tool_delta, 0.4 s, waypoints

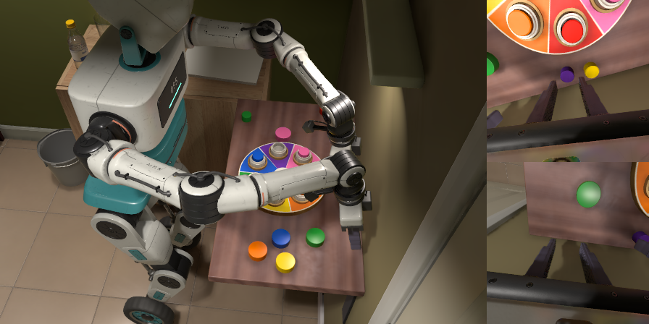R 273 1008 607, 24 97 -3, 11 0 99, 49. L 285 1035 793, 24 97 -6, 27 0 96, 45. Base. Camera 1094, 0 77 64, 100 0 0

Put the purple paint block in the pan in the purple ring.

R500500500 L510501528500500500500
